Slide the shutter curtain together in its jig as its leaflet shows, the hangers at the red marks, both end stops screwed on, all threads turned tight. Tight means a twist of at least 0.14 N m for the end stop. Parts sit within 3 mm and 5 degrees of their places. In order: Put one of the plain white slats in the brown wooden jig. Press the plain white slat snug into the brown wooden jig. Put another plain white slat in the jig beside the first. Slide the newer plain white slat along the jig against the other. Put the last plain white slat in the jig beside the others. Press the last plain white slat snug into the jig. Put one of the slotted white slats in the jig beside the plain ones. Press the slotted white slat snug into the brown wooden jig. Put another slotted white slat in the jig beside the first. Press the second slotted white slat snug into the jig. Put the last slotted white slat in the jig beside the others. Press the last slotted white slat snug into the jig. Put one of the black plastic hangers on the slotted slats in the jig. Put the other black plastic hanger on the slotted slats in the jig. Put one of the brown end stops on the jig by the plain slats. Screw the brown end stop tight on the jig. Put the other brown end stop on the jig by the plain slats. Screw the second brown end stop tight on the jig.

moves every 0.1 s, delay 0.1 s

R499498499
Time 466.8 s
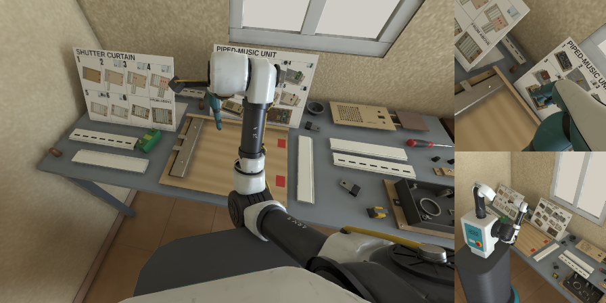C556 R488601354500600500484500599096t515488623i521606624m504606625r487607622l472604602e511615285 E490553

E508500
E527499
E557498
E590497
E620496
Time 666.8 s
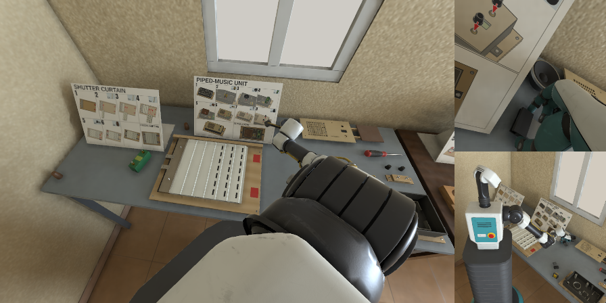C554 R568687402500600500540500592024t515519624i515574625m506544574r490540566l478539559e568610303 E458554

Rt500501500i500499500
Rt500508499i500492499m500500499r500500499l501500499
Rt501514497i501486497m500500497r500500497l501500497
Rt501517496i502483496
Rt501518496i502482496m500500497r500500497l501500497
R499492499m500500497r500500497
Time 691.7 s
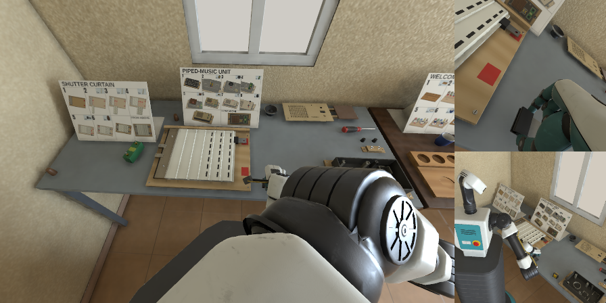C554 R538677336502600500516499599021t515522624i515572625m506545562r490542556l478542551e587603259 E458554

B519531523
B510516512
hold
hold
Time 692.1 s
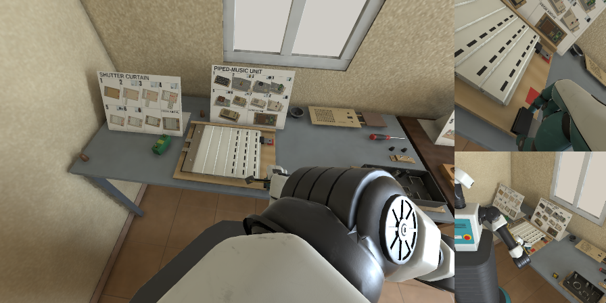C554 R540677336503600500516499599021t515522624i515572625m506545562r490542556l478542551e593602260 E458554

hold
hold
hold
hold
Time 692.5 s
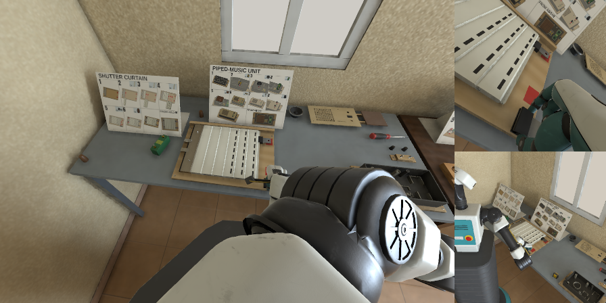C554 R538678336502600500516500599021t515522624i515572625m506545562r490542556l478542551e588603259 E458554

hold
hold
R499500500
R491502499499500500500
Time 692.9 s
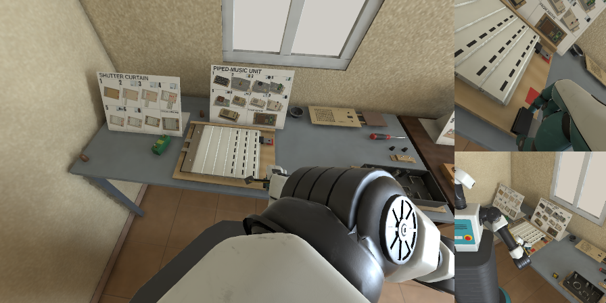C554 R539677336502600500516499599021t515522624i515572625m506545562r490542556l478542551e590603260 E458554

R484505498498500500500t500516496i503483496r500501500
R482509498
R486513499498499499500
R492514501
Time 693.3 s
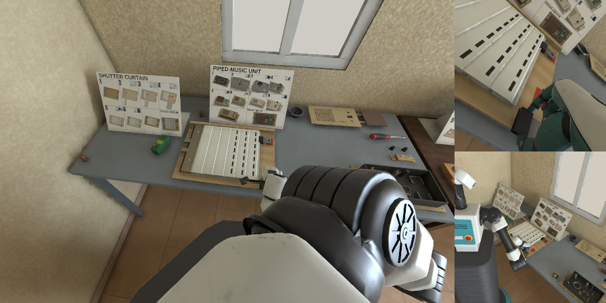C554 R534680335502600498516501599021t514522624i516572625m506545562r490543556l478542551e583610255 E458554

R497511503
R500505505
R500501507
R500499508t502517496i501483496
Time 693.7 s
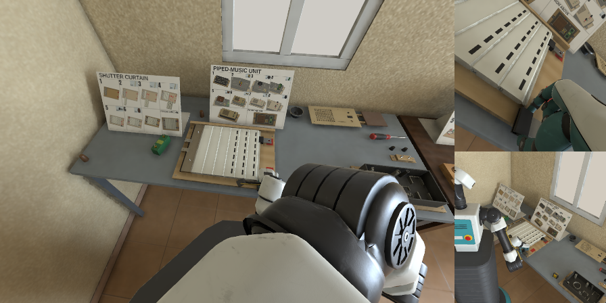C554 R533685337502600497515502599021t514522624i516572625m506545562r490543556l478542550e579614255 E458554

R499499508
R499499505
R499499502
hold
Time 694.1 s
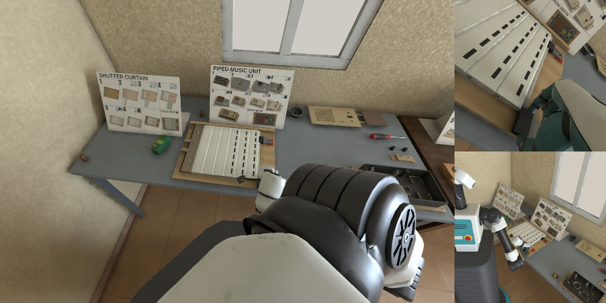C554 R533685339502600497515502599021t514522624i515571625m506545562r490543556l478542550e579614257 E458554

Rt503517496
R499500501
R500500507501502500500
R501499514502503500500
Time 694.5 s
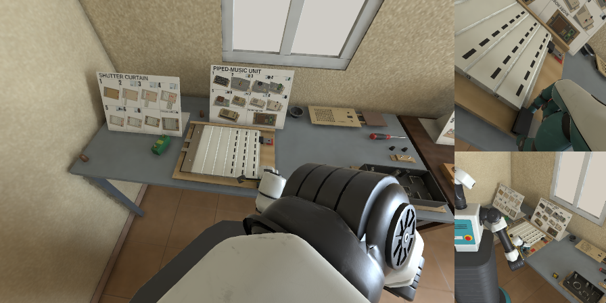C554 R533685340502600497515502599021t515522624i515571625m506545562r490543556l478542550e579614258 E458554

R502500522
R503500528501502500500
R503499529
R503499528
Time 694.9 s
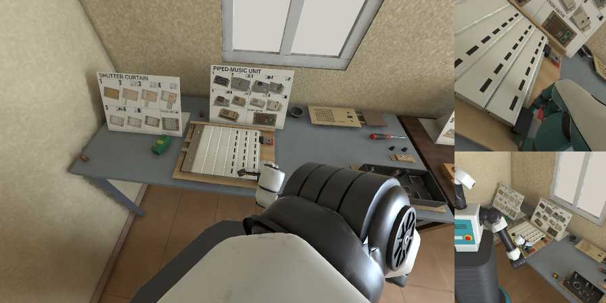C554 R534685347502600499518500598021t515522624i515571625m506545562r490543556l478542550e579614264 E458554

R502499522
R501499514
R500499506
hold
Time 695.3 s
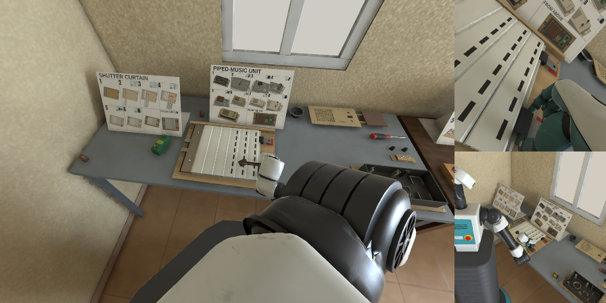C554 R535685356502600499519500598021t515522624i515571625m506545562r490543556l478542550e579614272 E458554

hold
R499500500500500500500t501513498i502488498
Rt500504499i500496499
Rt500499500i500501500
Rt500497500i500503500
Rt500495500i500505500
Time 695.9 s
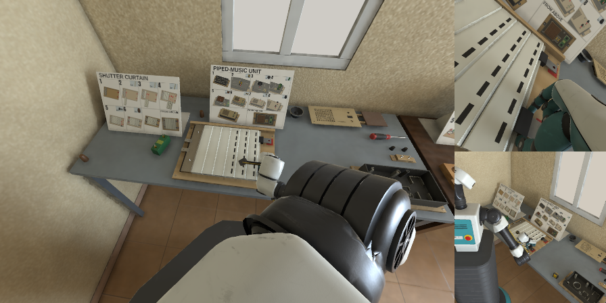C554 R535685357502600499519500598024t515520624i515573625m506545562r490543556l478542550e579614272 E458554

Rt500492500i500509500m500499505r500498503l500498504
Ri500510500m500498507r500497504l500499503
Rt500497500i500509500m500498507r500500505l501498505
Rt500499500i500506500m500500506r500499503l501499503
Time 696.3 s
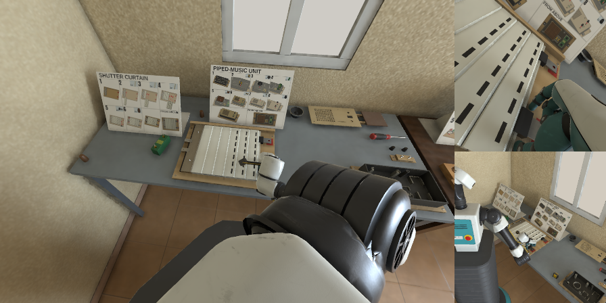C554 R535685357502600499519500598035t515513624i515581625m506543568r490541559l478541554e579614272 E458554

Rm500500505r500500502
R499497500i500502501r500500502l500500502
R499488501i500501501r500500502
R499478501i500497500r500500502l500500502
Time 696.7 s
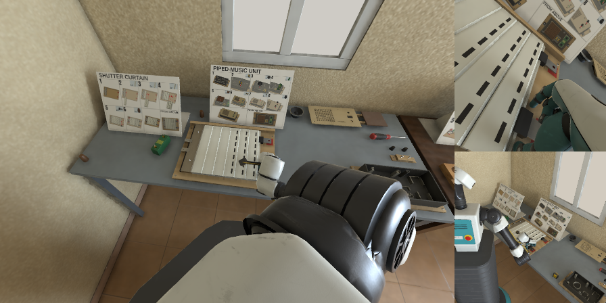C554 R536684357502600499519500598038t515512624i515586625m506543574r490541563l478539557e579614272 E458554

R498472500i500496500r500500502l500500502
R498473500i500496500r500500502
R498482500l501500501
hold
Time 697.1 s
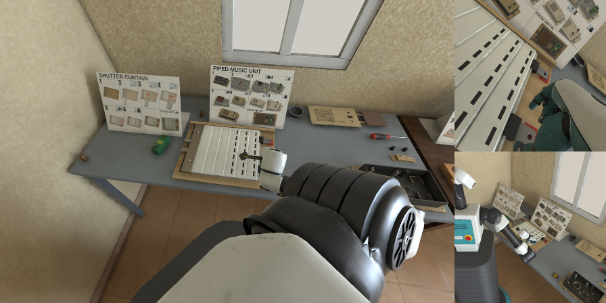C554 R535674357502600500519500598035t515512624i515582626m506543574r490541565l478539559e585606277 E458554

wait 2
Ri500501500m500500501
Rt500494501i502508501m499501512
Rt500486501i505516501m498510532
Rt500480499i505517499m499539545
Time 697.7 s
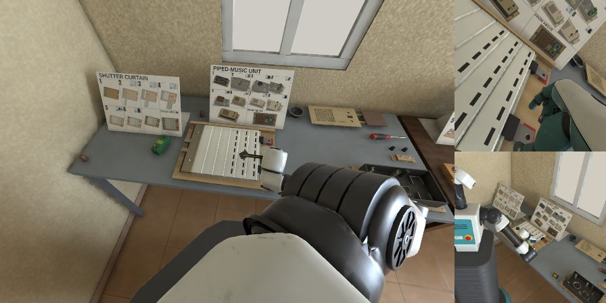C554 R535674357502600499519500598042t515508625i516587626m506543583r490541566l479539559e587605278 E458554

Rt500483498i506515498m501559536
Rm502543516
Rm502525501
Rm500510499
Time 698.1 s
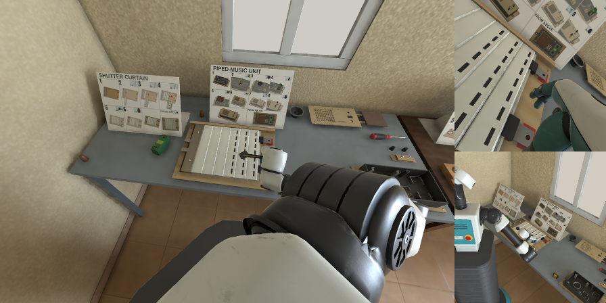C554 R535674357502600499519500598096t515489623i523605625m506596626r490541566l479539559e587605278 E458554

hold
hold
R499496503504498500500t500511501i500485501m500488500
R499492508507495499500
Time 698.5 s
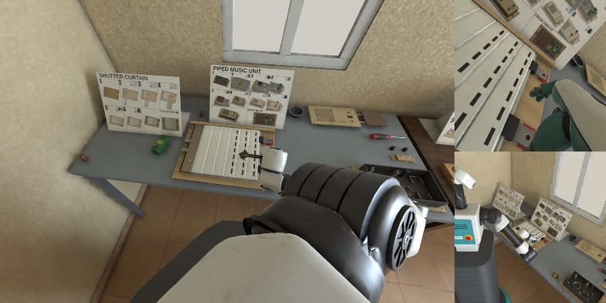C554 R535674357502600499519500598096t515488623i523605624m506606625r490541566l479539559e587605278 E458554

R501487517510490498500t500514501i500488500m500488500
R501484525511486497500t500512500i501489500m500488500
R500486524508486498500t500512500i501489500m500488500
R500490519503490499500t500510500i500495500m500490500
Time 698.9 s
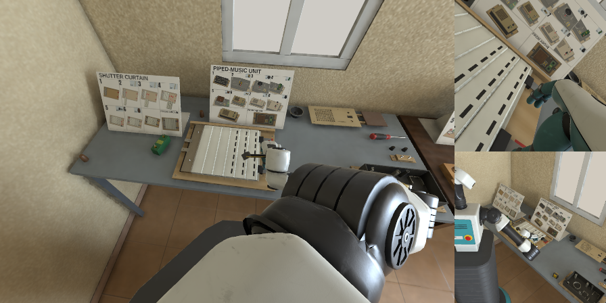C554 R536669365503599514503486599064t515507625i524585626m506587625r490541566l479539559e592596285 E458554

R500493515499493499500t500504500i500497500
R500494512497494499500t500503500i500498500
R499496507498496499500m500499500
Rt500505500i500496500m500497500r500500497l500500498
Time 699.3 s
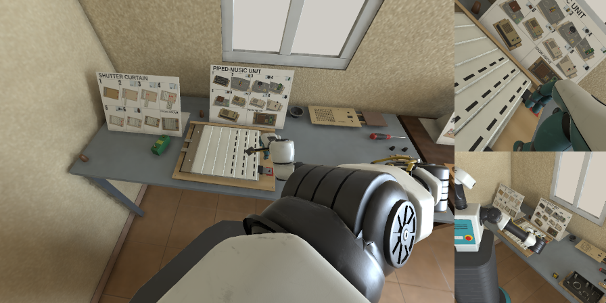C554 R537666370503599513494487599052t515513625i524580626m506580625r490541566l479539559e593588292 E458554

Rt500502500i500498500m500498500r500499500l500499500
Rt500499500i500501500m501500500l500500501
Rt500498500m500501500r500500502l500500501 B501500501
Rm500501500 B506498507
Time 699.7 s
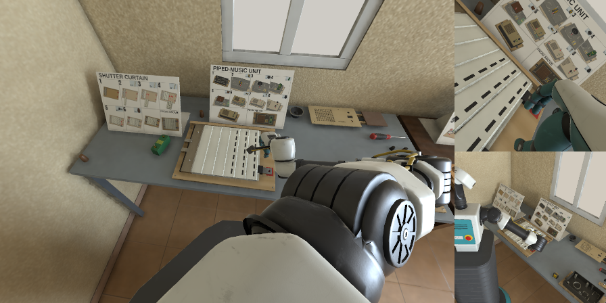C554 R537666371503599513492487599047t515516625i524578626m506578625r490540565l479539559e593587294 E458554

B515494517
B526490530
B535487541
B544484551
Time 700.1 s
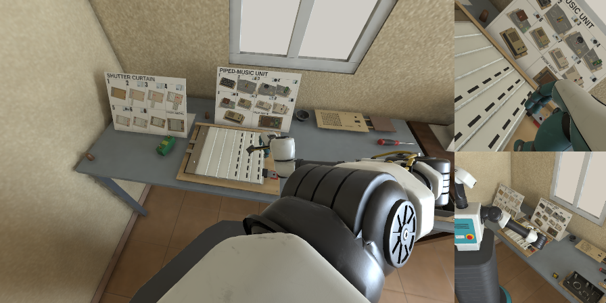C554 R536666373503599513492487599049t515514625i524579626m506579625r490540566l479539560e590588300 E458554

B548483556
B550483558
B548484556
B544485551
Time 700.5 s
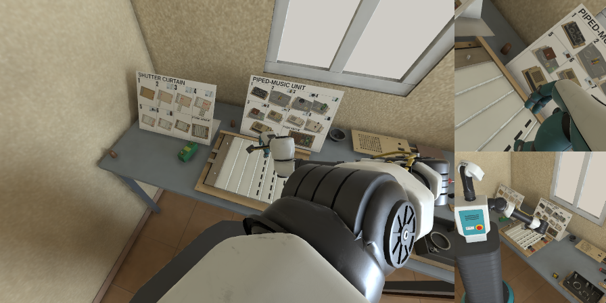C555 R536666371503599513492488599049t515514625i524579626m506579625r490540566l479539560e593588293 E458554

B538486545
B528489534
B519493522
B508497509
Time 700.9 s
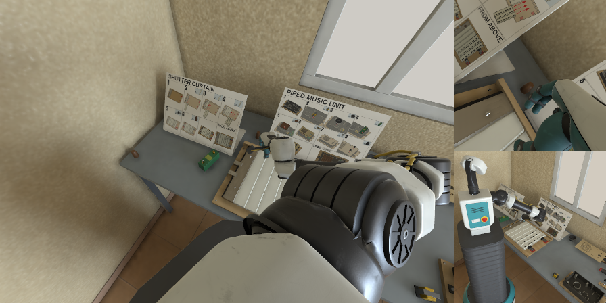C555 R537666370504599513492488599049t515514625i524579626m506579625r490540566l479539560e594587293 E458554

hold
hold
hold
hold
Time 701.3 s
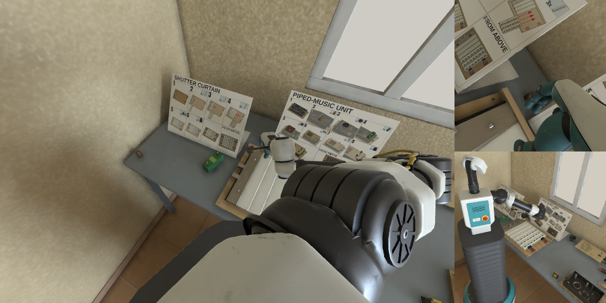C554 R537666371503599513492487599049t515514625i524579626m506579625r490540566l479539560e594587294 E458554

hold
hold
hold
hold
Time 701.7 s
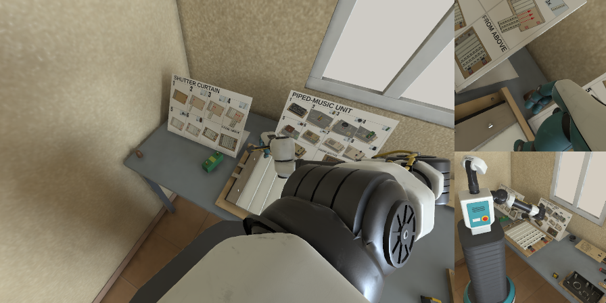C554 R537666371503599513492487599049t515514625i524579626m506579625r490540566l479539560e594587293 E458554

R500498506504496499500
R501498515508492498500
R503499525511488497500
R504499530512485496500
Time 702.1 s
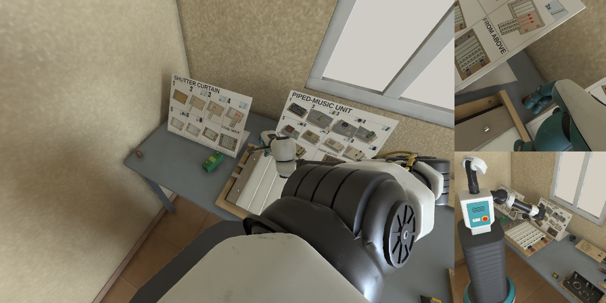C554 R537666376504598520485481597049t515514625i524579626m506579625r490540566l479539560e593588294 E458554

R503500527509487496500
R502501521506489496500
R502502526504487496500
R504504534503484494500
